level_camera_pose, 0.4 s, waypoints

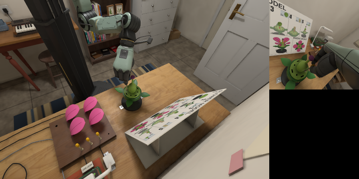R -23 456 426, -1 100 -5, -26 -5 -96, 1, tips 19 42 148, 22 69 150, 8 54 75, -13 52 67. Base. Camera 1470, 3 78 63, 100 -4 0
R494614356499600495474495404001t500500500i500500500m500500500r500500500 B500500500

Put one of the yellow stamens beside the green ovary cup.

R494614356499600495474495404003t500498499i500502499
